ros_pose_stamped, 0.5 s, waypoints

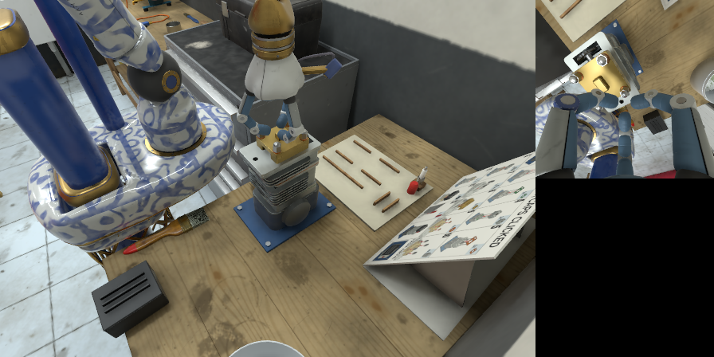R 176 -299 291, 1 0 -100, -87 -49 -1, 20, tips 0 -18 133, 15 9 132, -16 9 132. Base. Camera -60 -644 622, 35 58 -73, 83 -56 -4
pose: {position: {x: 0.1762, y: -0.2985, z: 0.2913}, orientation: {x: -0.864, y: 0.504, z: -0.005, w: 0.005}}
gripper: {position: 0.0200}
thumb: {thumb_x: 0.0000, thumb_y: -0.0182, thumb_z: 0.1330}
index: {index_x: 0.0150, index_y: 0.0090, index_z: 0.1323}
middle: {middle_x: -0.0157, middle_y: 0.0092, middle_z: 0.1325}
base: {forward: 0.0000, left: 0.0000, turn_left: 0.000}

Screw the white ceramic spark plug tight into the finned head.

pose: {position: {x: 0.1756, y: -0.2988, z: 0.2949}, orientation: {x: -0.864, y: 0.504, z: -0.004, w: 0.006}}
gripper: {position: 0.0196}
thumb: {thumb_x: 0.0000, thumb_y: -0.0189, thumb_z: 0.1330}
index: {index_x: 0.0151, index_y: 0.0090, index_z: 0.1322}
middle: {middle_x: -0.0155, middle_y: 0.0101, middle_z: 0.1324}
base: {forward: 0.0000, left: -0.0001, turn_left: 0.000}
